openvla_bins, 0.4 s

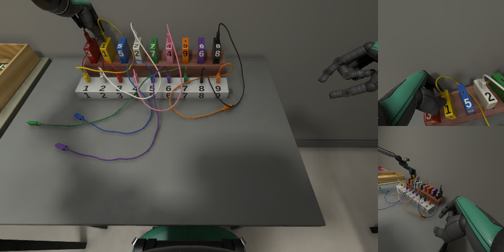R 300 -86 381, -57 43 70, -34 -90 28, 13, tips 15 27 125, 15 67 126, 6 44 74, -10 40 66, -22 39 59. L -286 -299 593, 26 48 84, 15 84 -53, 1, tips 13 -35 124, 16 -58 126, 7 -44 64, -10 -43 57, -22 -42 52. Base. Head 0 48. Camera 460, 0 -55 -83

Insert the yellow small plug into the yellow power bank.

128 128 128 128 128 128 32 128 128 128 128 128 128 128 128 128 128 128 128 128 128 128 125 118 112 128 128 128 41 127 149 134 125 105 134 128 128 131 127 129 133 129 130 133 128 128 128 128 128
